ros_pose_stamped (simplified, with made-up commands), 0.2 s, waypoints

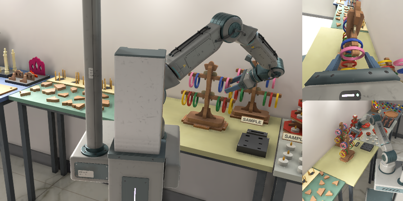R 479 -359 215, 41 73 -55, 91 -32 25, 75. Base. Camera -1018 -86 692, 93 6 -36, 8 -100 4
pose: {position: {x: 0.4791, y: -0.3593, z: 0.2154}, orientation: {x: -0.683, y: -0.556, z: -0.440, w: 0.175}}
gripper: {position: 0.0752}
base: {forward: 0.0000, left: 0.0000, turn_left: 0.000}

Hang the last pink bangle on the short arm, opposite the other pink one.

pose: {position: {x: 0.4791, y: -0.3592, z: 0.2156}, orientation: {x: -0.683, y: -0.557, z: -0.440, w: 0.175}}
gripper: {position: 0.0892}
